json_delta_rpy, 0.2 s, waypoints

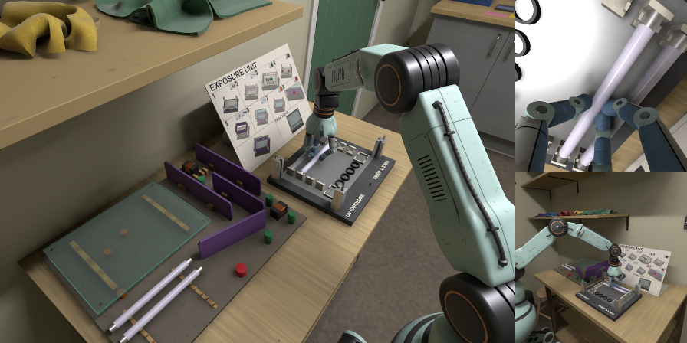R 452 -358 48, 0 1 -100, 100 0 0, 8, tips 0 -20 146, 6 6 146, -5 6 146. Base. Camera 116 413 690, 44 -61 -66, -80 -60 2

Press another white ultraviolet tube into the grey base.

{"arm": {"position": {"x": 0.0, "y": -1.2, "z": -0.2}, "rotation": {"roll": -0.1, "pitch": -0.1, "yaw": -0.5}, "grip": 0.10, "thumb": {"thumb_x": 0.0, "thumb_y": 22.4, "thumb_z": -11.9}, "index": {"index_x": -24.3, "index_y": -16.3, "index_z": -20.4}, "middle": {"middle_x": 24.1, "middle_y": -16.2, "middle_z": -21.2}}, "base": {"forward": -0.4, "left": 0.4, "turn_left": 0.0}}
